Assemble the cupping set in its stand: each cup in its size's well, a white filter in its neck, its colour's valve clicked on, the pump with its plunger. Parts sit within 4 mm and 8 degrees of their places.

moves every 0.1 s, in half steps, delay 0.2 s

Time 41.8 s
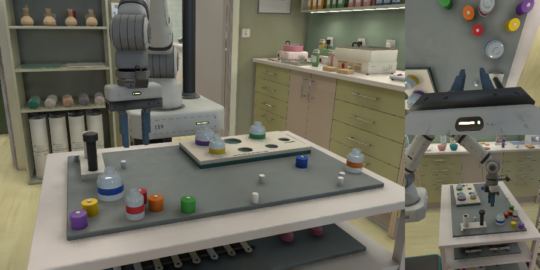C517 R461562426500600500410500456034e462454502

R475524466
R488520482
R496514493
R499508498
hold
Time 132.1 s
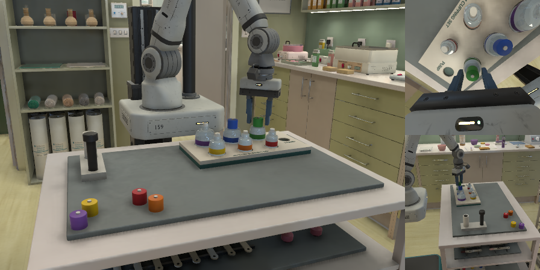C517 R541567501500600500406500533042e495439541

R499470498500498500500
R488454486500492500500
R478448469500488500500
R458462444502488499500
R440484422502488499500
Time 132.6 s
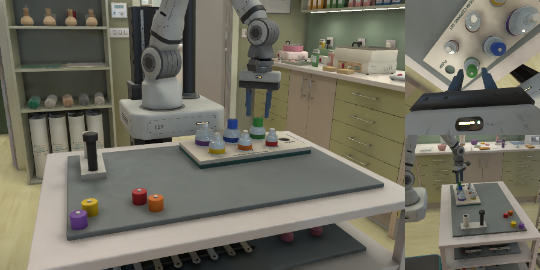C517 R539559498500600500404500528042e490436544

R430502412500488500500
R429510410498488501500
R430512412498488501500
R431514409500488500500
R431514409500488500500
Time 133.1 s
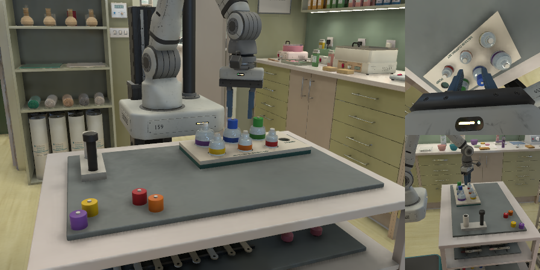C517 R522558476500600500402500518042e485438534

R429514410498488501500
R429512410498486501500
R429514410500486500500
R431514409500488500500
R432514411498488501500
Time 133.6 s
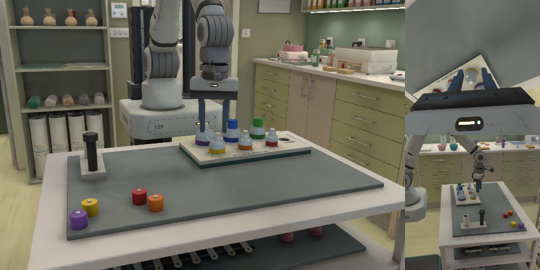C517 R503562452500600500400500506042e480444519

R430512412498488501500
R430512412498488501500
R429514410498488501500
R432516411500488500500
R433522412500488500500
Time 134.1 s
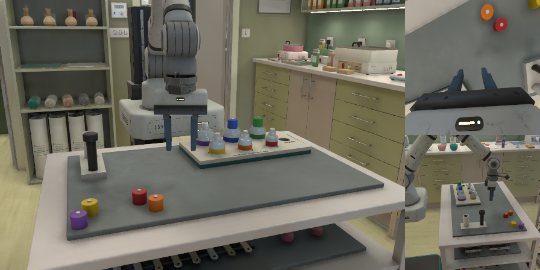C517 R485565428500600500400500494042e473454503

R434530417498488501500
R447542434498488501500
R465550454497488499500
R482544476500490500500
R492532491500492500500
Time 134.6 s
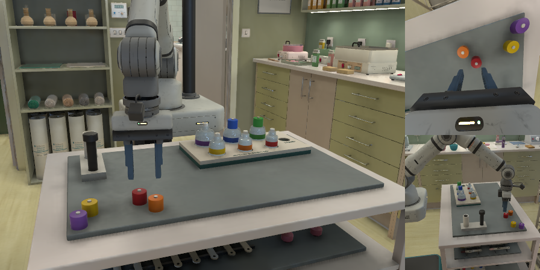C517 R470574409500600500401500483042e467468489

R499518498
R500508500498498501500
R500502500
hold
hold
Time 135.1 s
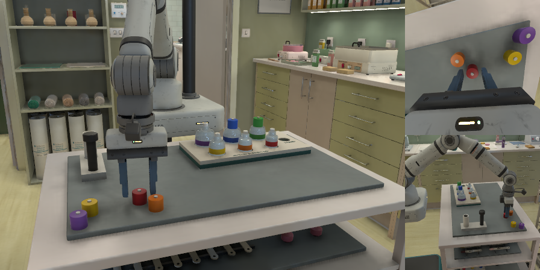C517 R469579407500600500402500479042e467471486

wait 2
R501504502
R501508502
R500510500
R500510500500500500478
R500508500
hold
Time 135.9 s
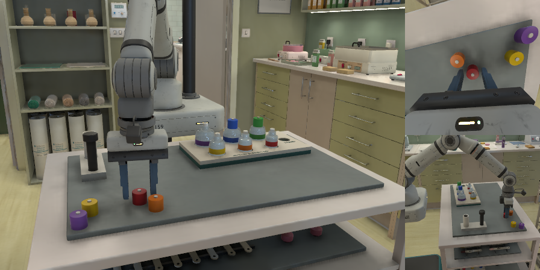C517 R469581407500600500402500479042e467472486

hold
R500500500
hold
R500500500500500500492
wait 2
R503490505
R513480513
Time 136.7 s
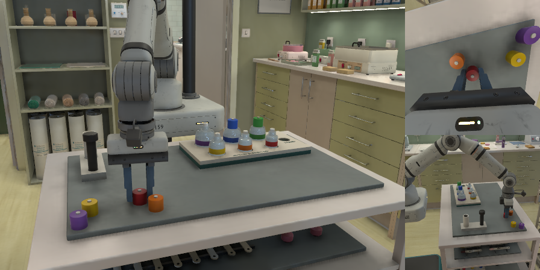C517 R469582407500600500402500479028e467473485

R531472530
R549472547
R564472561
R572474570
R576476572
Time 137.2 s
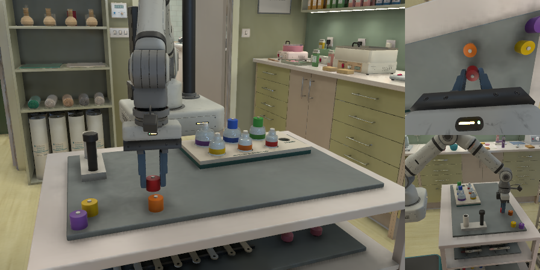C517 R479576417500600500402499479028e471464493

R577478574
R577480574
R577480574
R578480571
R578480571
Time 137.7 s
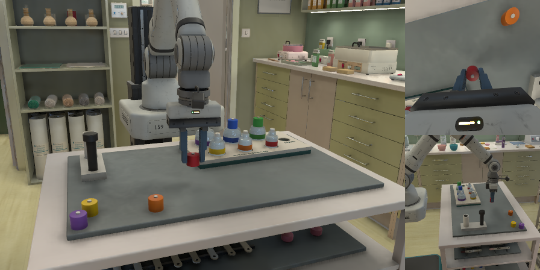C517 R499570436500600499402499479028e481453506

R577480574
R577480574
R576480572
R578482571
R578482571
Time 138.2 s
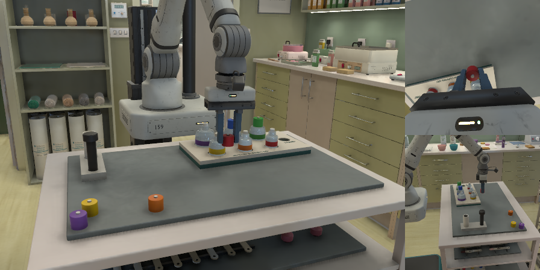C517 R520565456500600500402499479028e488446519

R576482572
R576484572
R575488571
R564494561
R549498547
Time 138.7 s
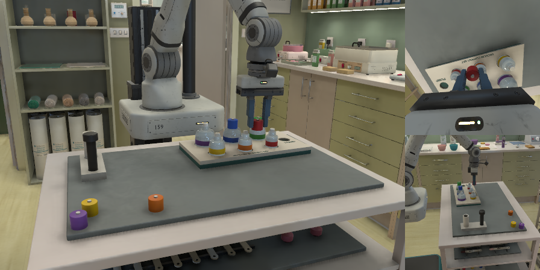C517 R540561475500600500402500479028e495443530

R534502530
R522504519
R511506510
hold
R500502500
